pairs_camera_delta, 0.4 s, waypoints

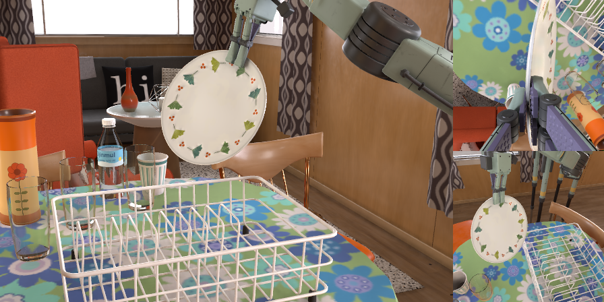R 26 -202 1103, -33 91 25, -58 1 -81, 3. Camera 1200, 1 -97 -26

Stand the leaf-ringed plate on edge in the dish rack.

position x=-26 y=+4 z=-71 rotation rx=+10.0 ry=-30.1 rz=-7.2 grip=-2
